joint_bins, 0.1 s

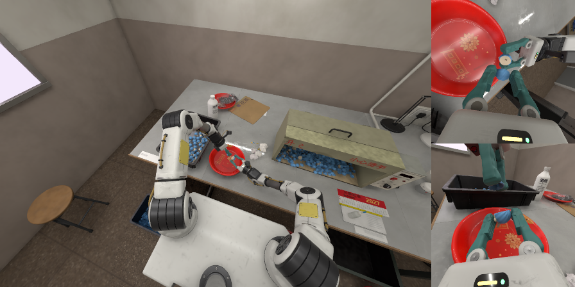R joints 27 115 48 69 65 47 -16, 507 77 870, 41 91 1, 83 -38 40, 27. L joints 24 65 22 86 22 41 -74, 509 124 921, 0 -58 -82, -69 -59 42, 23. Torso joints 782. Camera 14 26 1676, 57 21 -80, 34 -94 0

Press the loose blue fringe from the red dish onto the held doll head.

129 128 128 129 128 128 128 0 128 128 128 128 128 128 128 62 128
